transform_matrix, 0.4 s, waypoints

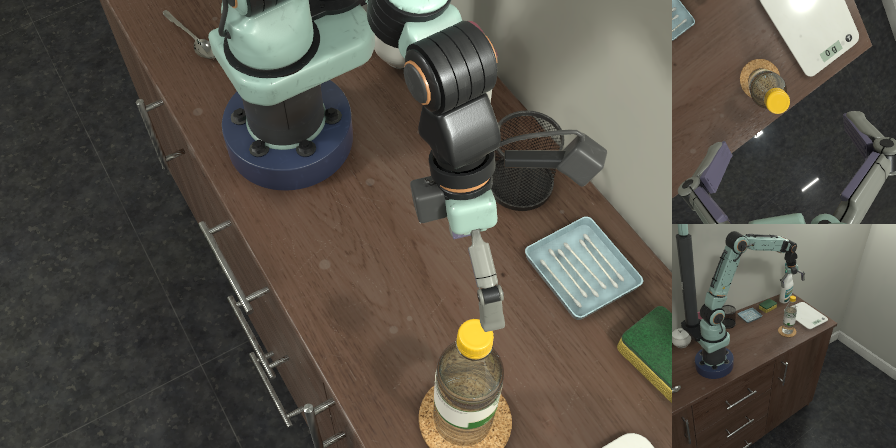R 432 -11 1102, 27 -1 -96, 91 -33 26, 92. Camera 691 -229 1714, -50 20 -84, 47 88 -7
matrix: 0.315 0.909 0.272 0.432 0.945 -0.326 -0.008 -0.011 0.081 0.260 -0.962 1.102; gripper: 0.092

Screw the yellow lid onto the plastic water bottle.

matrix: 0.300 0.857 0.420 0.407 0.946 -0.324 -0.013 -0.011 0.125 0.401 -0.908 1.134
